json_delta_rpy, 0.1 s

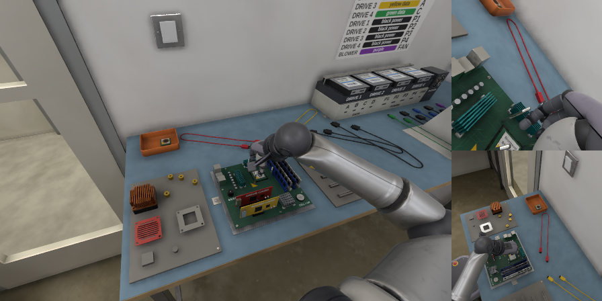R 424 -322 49, 0 0 -100, 98 -20 0, 18, tips 13 18 105, 13 61 105, 5 37 60, -9 34 55. Base. Head -30 42. Camera 122 -44 476, 64 -37 -67, -50 -87 0

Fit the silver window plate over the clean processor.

{"arm": {"position": {"x": 0.4, "y": -0.6, "z": 7.7}}}
